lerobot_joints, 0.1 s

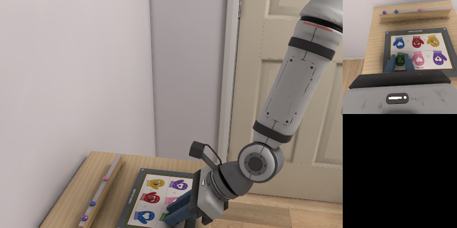R joints -33 56 100 67 -32 148, 675 266 27, 72 -12 -68, -17 -99 0, 24. Torso joints 536. Camera 683 790 548, -1 -88 -48, -100 2 -1
{"j1.pos": -32.7, "j2.pos": 55.7, "j3.pos": 99.7, "j4.pos": 67.2, "j5.pos": -32.2, "j6.pos": 148.3, "grip.pos": 22, "t1.pos": 535.6}

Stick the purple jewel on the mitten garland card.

{"j1.pos": -32.6, "j2.pos": 55.1, "j3.pos": 99.6, "j4.pos": 68.0, "j5.pos": -31.9, "j6.pos": 147.1, "grip.pos": 22, "t1.pos": 535.7}
